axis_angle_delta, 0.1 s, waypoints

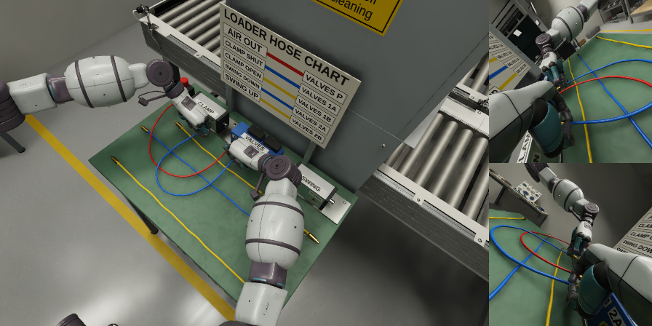R 867 6 886, 12 40 -91, 8 91 41, 0, tips 23 49 134, 28 66 136, 9 56 78. L 861 167 893, 12 -9 -99, -11 99 -11, 0, tips 20 -47 133, 28 -65 137, 8 -56 78. Base. Camera 461 -324 1746, 42 29 -86, 65 -76 6

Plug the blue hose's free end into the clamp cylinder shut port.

right position: 0.0 0.1 -0.1; rotation: -0.42 0.73 -0.54 0.4; gripper: 0.1; thumb: 0.3 1.0 -0.5; index: 0.1 -0.9 -0.5; middle: 0.0 0.0 0.0
left position: 0.1 0.0 0.0; rotation: 0.52 0.79 0.33 0.3; thumb: 0.5 -0.9 -0.4; index: 0.3 1.1 -0.7; middle: 0.0 0.0 0.0
base: 0.0 0.0 0.0
